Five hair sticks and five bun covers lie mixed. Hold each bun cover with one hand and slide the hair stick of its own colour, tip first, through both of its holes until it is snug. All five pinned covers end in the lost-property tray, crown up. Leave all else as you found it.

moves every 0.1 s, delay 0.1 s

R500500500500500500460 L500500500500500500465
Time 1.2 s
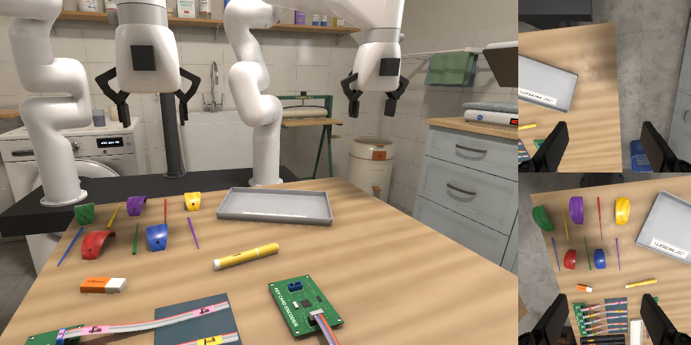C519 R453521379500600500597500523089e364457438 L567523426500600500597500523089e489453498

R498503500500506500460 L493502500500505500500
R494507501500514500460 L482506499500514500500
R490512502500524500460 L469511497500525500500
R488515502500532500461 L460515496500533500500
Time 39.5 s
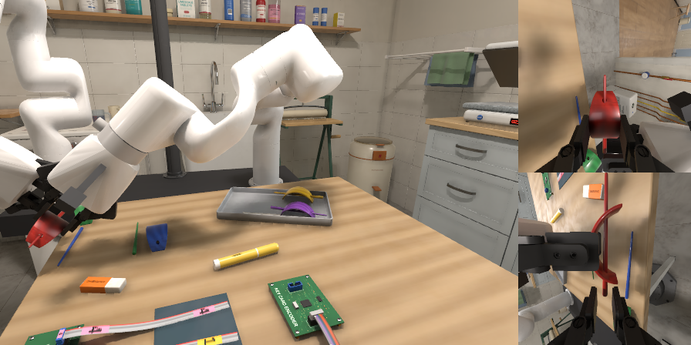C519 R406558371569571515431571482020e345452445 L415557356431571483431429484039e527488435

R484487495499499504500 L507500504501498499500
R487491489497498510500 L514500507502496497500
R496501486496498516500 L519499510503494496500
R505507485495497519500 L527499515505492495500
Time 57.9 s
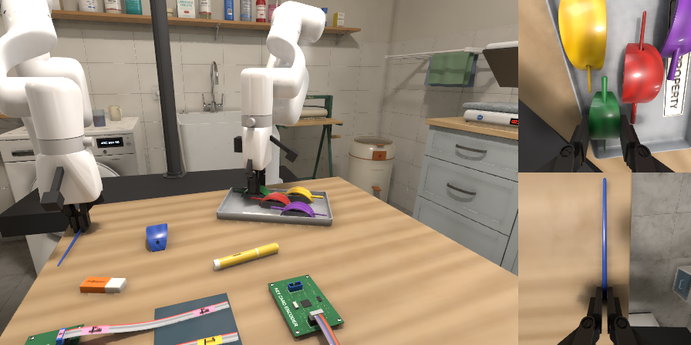C519 R406574382500600500404500474005e351452447 L498569425500600500472500404044e524457514

hold
R500493500 L499494499500501500507e498500503
R500480500 L497482496500502500500
R501469502501498497500 L488477487499506500500
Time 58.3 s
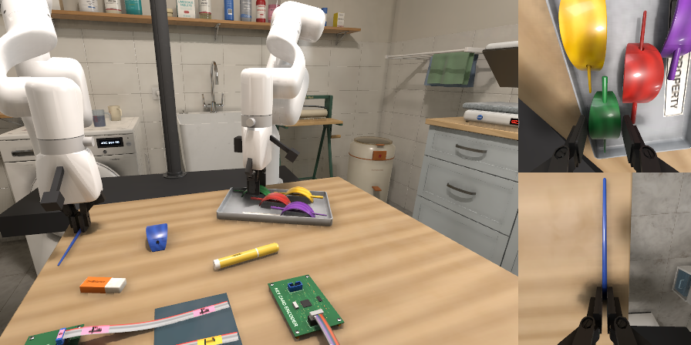C519 R406573382500600500404500474005e349452450 L497567424500600500471500404051e524457515

R502467507504495492500 L477484475500512500500
R502476511507492488500 L467493466501518499500
R503488514509490486500 L465498462501520500500
R504497516509490485500 L464501462500520500500e466490455
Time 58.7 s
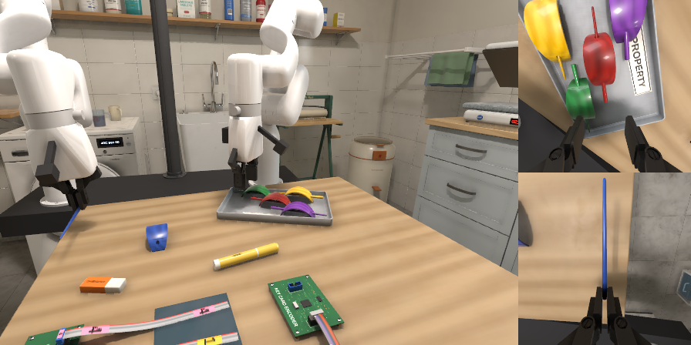C519 R407561385512599506407513466005e343452457 L487561414501600500453500412054e519453501

R504498515509490484500 L464502462500520500500
R504498515509490484500 L463501462499520501500
R503499514509490484500 L466501462499519501500
R503498515509489484500 L466501462500519501500
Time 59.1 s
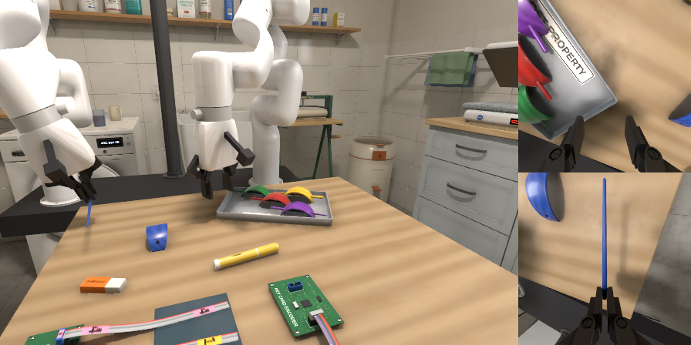C519 R408560391531593522418538457005e341452457 L473562398500600500430500429054e503452484

R502498514509490484500 L465501462500520500500
R503498515509490485500 L466501462499520500500e463513471
R503498514508490485500 L466501464499519501500e465515473
R503498512507491487500 L472502468500516501500
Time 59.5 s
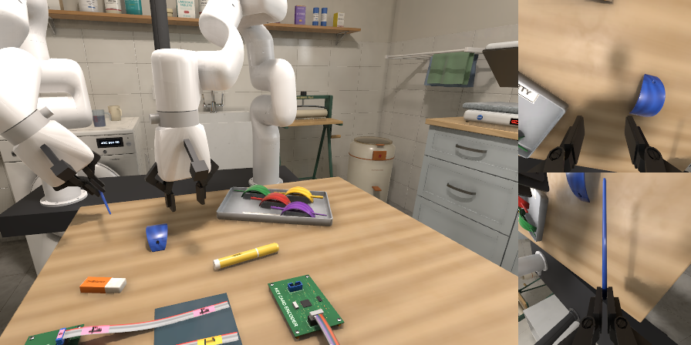C519 R409559398546580538436559451005e342452454 L458562382501600500412501452054e486457472

R502499509506493490500 L477501475500512500500
R501499506504496493500 L486500484499508500500
L494500493
hold
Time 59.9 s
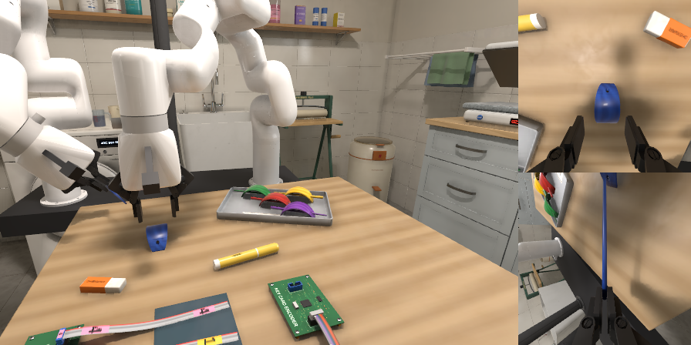C519 R410558401553571547449571451005e343452451 L450563373501600500406501467054e479461467

hold
hold
L500505500
L501511499
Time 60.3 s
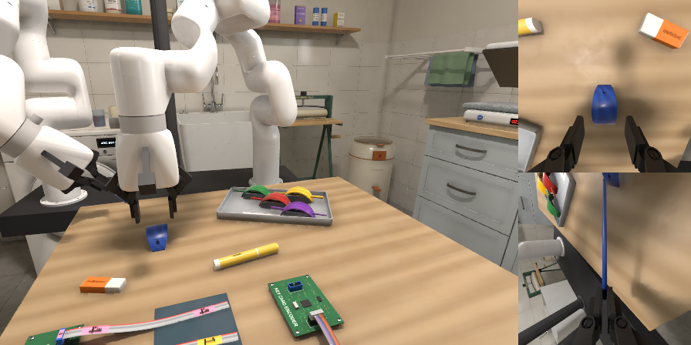C519 R410559401552571547449571451005e344452451 L450563372500600500406500466054e479461467

L501515500
L501513500
L500509500
L500507500
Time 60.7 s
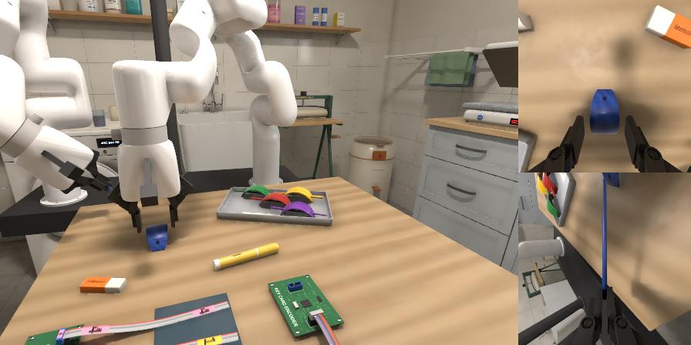C519 R410559401552571547449571451005e344452451 L450569373500600500406500466054e477463465

L499504500
hold
hold
L500500500500500500460
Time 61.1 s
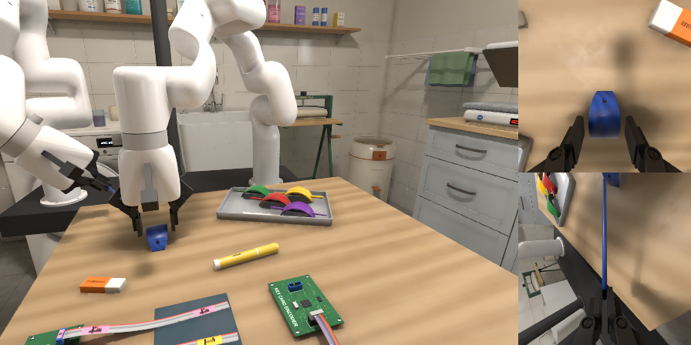C519 R410559401552571547449571451005e344452451 L450570373500600500406500466054e477463465

L501500500500500500460
L501500500500500500460
L500500500500500500460
L500498500500500500490
